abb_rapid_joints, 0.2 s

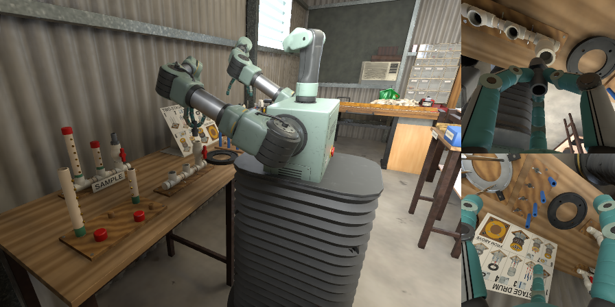R joints 120 -8 82 74 10 139 -37, 463 -440 344, 0 0 -100, 0 100 0, 142, tips 0 -82 147, 71 41 147, -71 41 147. L joints 113 3 -92 72 -109 119 -10, 504 -46 240, 0 1 -100, 77 -63 -1, 15, tips 0 16 145, 13 -7 144, -14 -8 145. Torso joints 252. Base. Camera -128 761 482, 45 -82 -35, -87 -49 0
T_ROB_R: MoveAbsJ [119.7,-7.5,81.5,74.0,10.4,139.4,-36.6], vmax, fine, tool0;
T_ROB_R: g_MoveTo 142.1;
T_ROB_R: Set_thumb [0.0,-81.8,146.7];
T_ROB_R: Set_index [70.7,40.8,146.7];
T_ROB_R: Set_middle [-70.7,40.8,146.7];
T_ROB_L: MoveAbsJ [112.6,2.6,-91.7,71.7,-109.0,119.1,-9.6], vmax, fine, tool0;
T_ROB_L: g_MoveTo 15.3;
T_ROB_L: Set_thumb [0.0,15.6,144.6];
T_ROB_L: Set_index [12.9,-7.4,144.2];
T_ROB_L: Set_middle [-14.5,-7.9,144.6];
Set_torso [251.8];
Set_base [0.0,0.0,0.0];

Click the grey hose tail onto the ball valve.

T_ROB_R: MoveAbsJ [119.7,-7.6,81.5,74.0,10.3,139.5,-36.5], vmax, fine, tool0;
T_ROB_L: MoveAbsJ [111.2,0.1,-91.8,69.5,-109.5,117.6,-8.7], vmax, fine, tool0;
T_ROB_L: g_MoveTo 0.5;
T_ROB_L: Set_thumb [0.0,-3.6,134.0];
T_ROB_L: Set_index [-11.7,4.3,128.1];
T_ROB_L: Set_middle [11.1,6.9,126.9];
Set_base [-0.2,0.1,0.0];
